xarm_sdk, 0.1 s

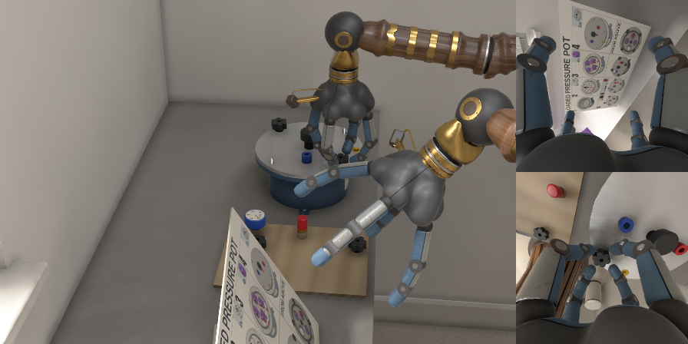R 460 -371 140, 0 -2 -100, -61 -79 2, 44, tips 0 -31 178, 32 0 179, 1 32 179, -32 0 179. L 556 150 291, 64 -9 -76, -54 -76 -36, 195, tips 0 110 179, 110 0 179, 0 -110 179, -110 0 179. Base. Camera 810 1203 1078, -9 -85 -52, -99 12 -2
right.set_servo_cartesian([459.8, -371.1, 139.9, 179.1, -0.7, -37.7])
right.set_gripper_position(191)
right.move_thumb(0.0, -31.4, 178.3)
right.move_index(32.4, -0.3, 179.1)
right.move_middle(0.7, 32.0, 178.9)
right.move_ring(-32.0, 0.5, 178.8)
left.set_servo_cartesian([556.1, 149.7, 291.2, -154.5, -32.2, -49.8])
left.set_gripper_position(850)
left.move_thumb(0.0, 109.7, 178.8)
left.move_index(109.8, 0.0, 178.8)
left.move_middle(0.0, -109.8, 178.8)
left.move_ring(-109.8, 0.0, 178.8)
base.move(0.0, 0.0, 0.0)

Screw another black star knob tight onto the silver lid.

right.set_servo_cartesian([459.5, -359.0, 166.9, 179.0, -0.7, -30.4])
right.set_gripper_position(190)
right.move_thumb(0.0, -31.7, 177.9)
right.move_index(31.8, -0.2, 179.1)
right.move_middle(0.2, 31.9, 178.9)
right.move_ring(-31.8, -0.1, 178.6)
left.set_servo_cartesian([555.8, 149.8, 291.4, -154.4, -32.2, -49.8])
left.move_ring(-109.9, 0.0, 178.8)
